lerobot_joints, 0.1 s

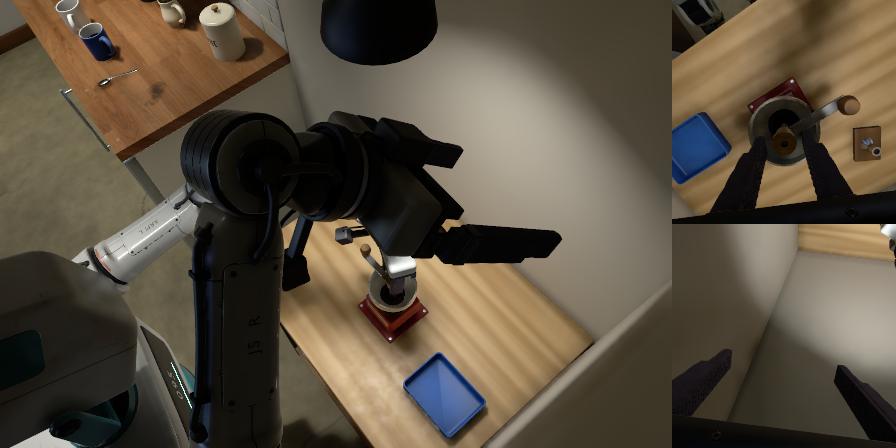R joints 151 3 -100 36 94 -98 26, 554 -142 699, 77 -18 -62, 8 98 -18, 128. L joints 104 4 -101 55 -73 90 -150, 565 32 186, 0 0 -100, 32 95 0, 44. Torso joints 397. Base. Camera 325 -302 1092, 20 48 -85, 84 -53 -10
{"right_j1.pos": 150.9, "right_j2.pos": 3.2, "right_j3.pos": -99.6, "right_j4.pos": 35.6, "right_j5.pos": 94.3, "right_j6.pos": -97.9, "right_j7.pos": 26.2, "right_grip.pos": 100, "left_j1.pos": 103.5, "left_j2.pos": 4.3, "left_j3.pos": -101.2, "left_j4.pos": 54.5, "left_j5.pos": -73.1, "left_j6.pos": 89.8, "left_j7.pos": -150.0, "left_grip.pos": 34, "t1.pos": 397.4, "forward.pos": 0.0, "left.pos": 0.0, "turn_left.pos": 0.0}

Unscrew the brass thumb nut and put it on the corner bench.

{"right_j1.pos": 150.9, "right_j2.pos": 3.3, "right_j3.pos": -99.6, "right_j4.pos": 35.7, "right_j5.pos": 94.3, "right_j6.pos": -97.9, "right_j7.pos": 26.2, "right_grip.pos": 100, "left_j1.pos": 102.9, "left_j2.pos": 4.5, "left_j3.pos": -101.5, "left_j4.pos": 55.0, "left_j5.pos": -73.5, "left_j6.pos": 89.1, "left_j7.pos": -149.7, "left_grip.pos": 34, "t1.pos": 397.5, "forward.pos": -0.2, "left.pos": -0.1, "turn_left.pos": 0.0}
